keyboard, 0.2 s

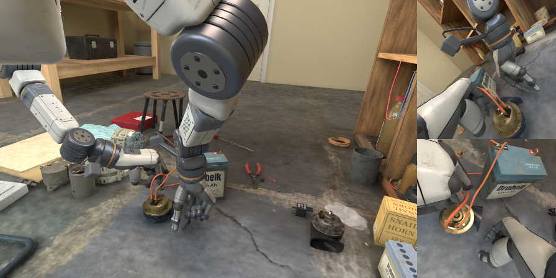R -50 409 471, -31 87 -37, 49 48 73, 10, tips 15 29 125, 15 64 125, 6 44 74, -10 40 66, -21 39 59. L -115 363 563, 38 91 16, -84 41 -36, 0, tips 21 -44 80, 17 -49 125, 6 -43 74, -10 -41 66, -22 -39 60. Camera 441, 1 37 93, 100 -4 0

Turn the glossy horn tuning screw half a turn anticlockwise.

R> x1 L> d3 s2
